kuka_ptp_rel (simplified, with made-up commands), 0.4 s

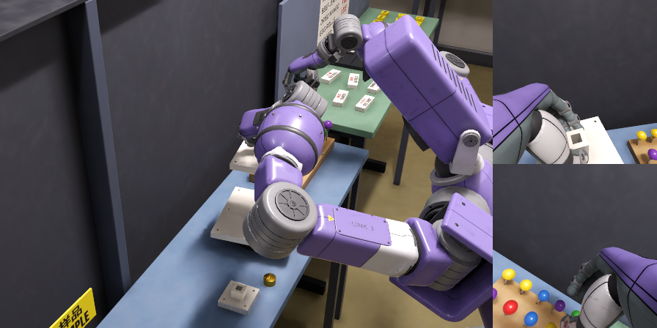R joints 134 69 -75 102 78 -82 33, 560 -329 217, 0 0 -100, 100 0 0, 28, tips 15 25 124, 24 68 125, 6 68 125, -10 40 66. L joints 149 38 -86 116 77 -73 103, 520 -4 269, 8 -49 -87, -99 -16 1, 21, tips 15 -28 124, 23 -63 125, 6 -64 125, -11 -43 56. Torso joints 300. Camera 50 1063 980, 36 -75 -55, -90 -44 2

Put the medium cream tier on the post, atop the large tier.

R: PTP_REL {A1 -0.13, A2 0.05, A3 -0.07, A4 0.06, A5 -0.05, A6 0.14, A7 0.03}
R: GRIP(28.5)
L: PTP_REL {A1 -0.43, A2 -0.05, A3 -1.58, A4 1.08, A5 -1.56, A6 0.48, A7 1.61}
L: GRIP(5.7)
SET_torso({t1 1.0})
